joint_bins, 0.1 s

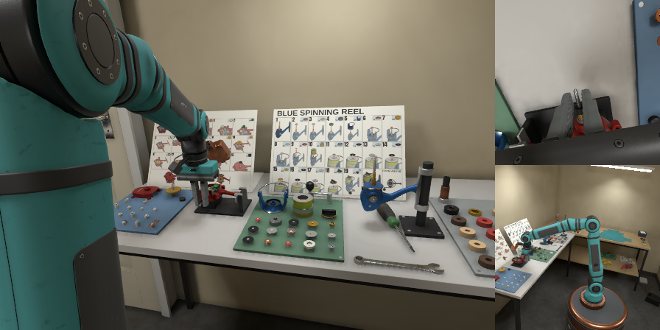R joints -16 7 106 0 67 14, 679 178 53, -1 0 -100, -3 100 0, 13. Base. Camera -18 -216 430, 89 31 -33, 31 -95 -7

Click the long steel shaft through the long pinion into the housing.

128 127 125 128 132 128 31 128 128 128
